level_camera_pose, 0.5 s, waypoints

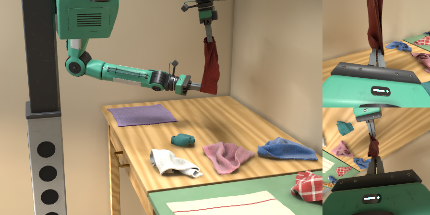R 205 318 1988, 17 98 -6, 23 2 97, 4. L 190 529 1979, 97 10 -22, -24 18 -95, 4. Base. Camera 846, 0 30 95, 100 0 0
R551580747517598494523502597004 L547632745597510478476518405004 B500500500

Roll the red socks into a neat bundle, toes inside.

R551581747515599495522501597003 L547632745597510478476551417002
